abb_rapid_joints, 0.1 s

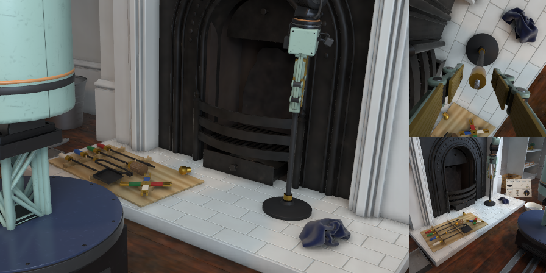R joints 22 73 84 10 22 -140, 836 -305 432, 4 6 -100, -95 -32 -5, 60. Torso joints 9. Base. Camera -619 -953 794, 79 54 -30, 58 -82 3
MoveAbsJ [22.3,72.9,84.4,10.3,22.4,-140.3], vmax, fine, tool0;
g_MoveTo 59.7;
Set_torso [9.4];
Set_base [0.0,0.0,0.0];

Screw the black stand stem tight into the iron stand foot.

MoveAbsJ [21.5,72.9,83.9,5.3,23.1,-153.5], vmax, fine, tool0;
g_MoveTo 56.7;
Set_base [0.0,-0.2,0.0];
